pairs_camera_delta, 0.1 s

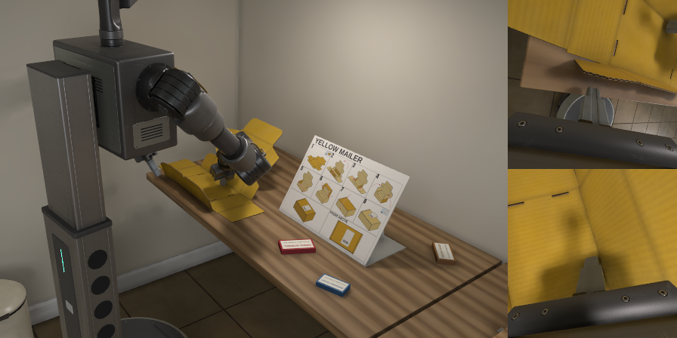R -122 52 2018, -15 56 81, 86 -34 39, 0. L -388 17 2042, 46 84 28, 56 -3 -83, 0. Base. Camera 887, 3 -91 -41

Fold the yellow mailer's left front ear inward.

R: position x=-1 y=+12 z=+4 rotation rx=-0.9 ry=+0.0 rz=-0.2 | L: position x=+1 y=+0 z=+2 rotation rx=-0.1 ry=-0.2 rz=+0.0 grip=+1
